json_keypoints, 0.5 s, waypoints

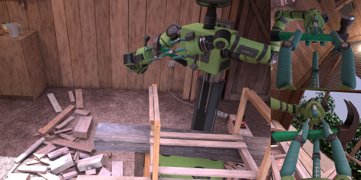R 426 5 492, -17 89 43, 52 -29 81, 35. L 425 43 497, 22 -89 -40, 98 21 7, 68. Camera 1226 660 833, -60 -64 -48, -74 68 2
{"right": {"points": [446.5, -102.1, 440.9, 411.7, 12.4, 469.9, 440.1, -3.3, 514.0]}, "left": {"points": [398.9, 150.1, 545.1, 468.0, 52.6, 499.8, 382.3, 34.2, 494.0]}}

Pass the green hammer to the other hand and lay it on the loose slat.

{"right": {"points": [446.0, -101.9, 442.0, 420.0, 7.5, 485.3, 430.4, 1.7, 501.4]}, "left": {"points": [405.2, 121.6, 532.7, 474.1, 24.1, 487.3, 388.4, 5.5, 482.1]}}
